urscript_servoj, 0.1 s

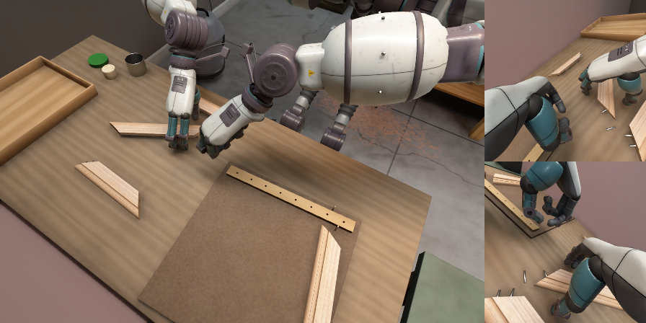R joints 138 64 -105 121 66 -55 47, 718 -229 20, 3 0 -100, 95 32 3, 93, tips 21 1 153, 30 115 155, 5 115 154. L joints 151 25 -115 103 89 -48 61, 741 -92 72, -19 -11 -98, -91 39 13, 3, tips 24 -41 133, 26 -76 135, 9 -54 93. Torso joints 292. Base. Camera 1097 162 640, -49 -28 -83, -53 85 3
servoj([2.4131, 1.1248, -1.8326, 2.1056, 1.1478, -0.9604, 0.8119]) # right
rq_move(55) # right
set_thumb([0.021, 0.001, 0.153]) # right
set_index([0.030, 0.115, 0.155]) # right
set_middle([0.005, 0.115, 0.154]) # right
servoj([2.6355, 0.4364, -1.9989, 1.7960, 1.5617, -0.8362, 1.0638]) # left
rq_move(248) # left
set_thumb([0.024, -0.041, 0.133]) # left
set_index([0.026, -0.076, 0.135]) # left
set_middle([0.009, -0.054, 0.093]) # left
set_torso([0.292])
set_base([0.000, 0.000, 0.0000])

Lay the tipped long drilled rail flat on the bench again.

servoj([2.4099, 1.1287, -1.8330, 2.1054, 1.1416, -0.9488, 0.8029]) # right
rq_move(73) # right
set_thumb([0.021, 0.006, 0.153]) # right
set_index([0.030, 0.110, 0.155]) # right
set_middle([0.005, 0.109, 0.154]) # right
servoj([2.6349, 0.4358, -1.9990, 1.7949, 1.5619, -0.8362, 1.0631]) # left
set_thumb([0.025, -0.041, 0.133]) # left
set_index([0.026, -0.076, 0.136]) # left
